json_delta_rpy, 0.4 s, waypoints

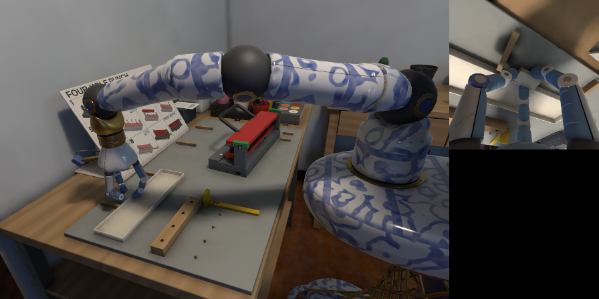R 659 172 30, -3 -3 -100, -2 -100 3, 24, tips 0 -19 146, 19 10 146, -17 9 146. Base. Camera 211 643 453, 31 -84 -45, -94 -34 -3

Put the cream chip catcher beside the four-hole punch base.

{"arm": {"position": {"x": -2.7, "y": -21.7, "z": 59.1}, "rotation": {"roll": 0.1, "pitch": -0.1, "yaw": -0.5}, "grip": 0.06, "thumb": {"thumb_x": 0.0, "thumb_y": 15.7, "thumb_z": -7.9}, "index": {"index_x": -21.7, "index_y": -11.8, "index_z": -12.4}, "middle": {"middle_x": 20.9, "middle_y": -11.3, "middle_z": -12.4}}, "base": {"forward": 0.1, "left": -0.1, "turn_left": 0.0}}
